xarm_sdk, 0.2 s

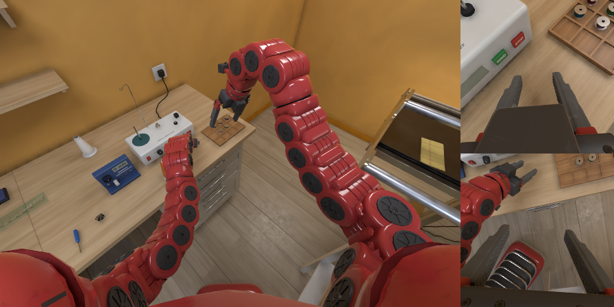R 651 12 307, 19 27 -94, 47 -87 -15, 80. L 776 173 55, 67 1 -74, 1 -100 0, 44. Camera 160 -1 752, 62 -1 -79, -2 -100 0
right.set_servo_cartesian([651.2, 11.9, 307.1, -170.8, -16.9, 25.5])
right.set_gripper_position(850)
left.set_servo_cartesian([776.0, 173.3, 54.7, -179.9, -42.4, 0.5])
left.set_gripper_position(467)

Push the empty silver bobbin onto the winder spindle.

right.set_servo_cartesian([651.2, 11.6, 307.1, -170.8, -17.0, 25.5])
left.set_servo_cartesian([773.2, 176.2, 55.7, -180.3, -42.6, 3.3])
